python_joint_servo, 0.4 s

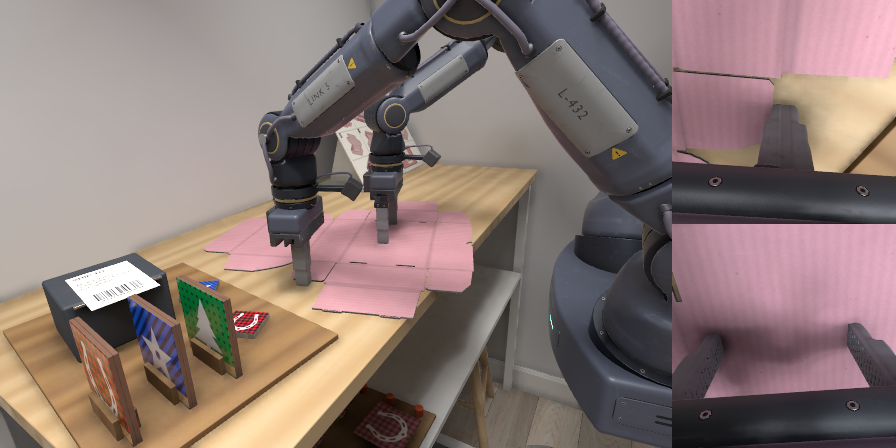R joints -12 41 15 92 -33 60 35, 480 -61 15, 1 0 -100, -15 99 0, 100. L joints -5 41 1 82 -24 62 27, 539 186 12, 0 1 -100, -15 99 1, 0. Torso joints 435. Base. Camera 227 693 303, 42 -85 -33, -91 -42 -6
right.servo_j([-0.204, 0.720, 0.255, 1.604, -0.571, 1.054, 0.603])
right.gripper.move(0.100)
left.servo_j([-0.091, 0.708, 0.021, 1.437, -0.422, 1.077, 0.480])
left.gripper.move(0.000)
torso.move(0.435)
base.move(0.000, 0.000, 0.000)

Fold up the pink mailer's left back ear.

right.servo_j([-0.201, 0.739, 0.246, 1.614, -0.581, 1.029, 0.610])
left.servo_j([-0.094, 0.705, 0.026, 1.431, -0.415, 1.084, 0.479])
